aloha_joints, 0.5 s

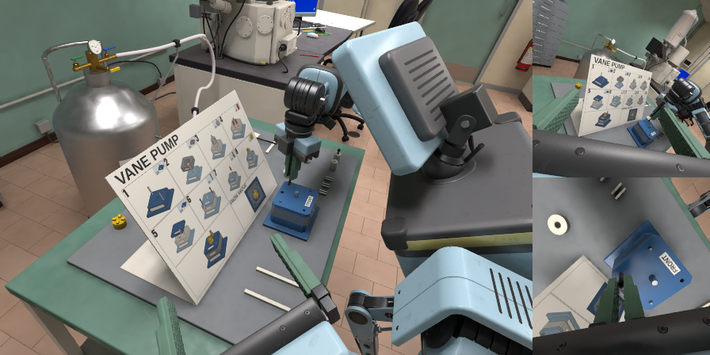R joints 141 20 -81 102 -71 101 -155, 447 -42 126, 0 0 -100, -87 50 0, 9. L joints 46 70 54 115 -59 78 9, 389 416 331, 71 -68 -16, -62 -72 32, 110. Torso joints 283. Base. Camera 312 562 588, 25 -74 -62, -92 -38 9
[0.796, 1.213, 0.937, 2.005, -1.038, 1.354, 0.165, 1.00, 2.466, 0.347, -1.407, 1.773, -1.243, 1.769, -2.712, 0.08, 0.283, 0.000, 0.000, 0.000]

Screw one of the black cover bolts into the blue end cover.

[0.796, 1.213, 0.937, 2.005, -1.038, 1.354, 0.165, 1.00, 2.447, 0.351, -1.416, 1.791, -1.263, 1.754, -2.706, 0.00, 0.283, 0.000, 0.000, 0.000]
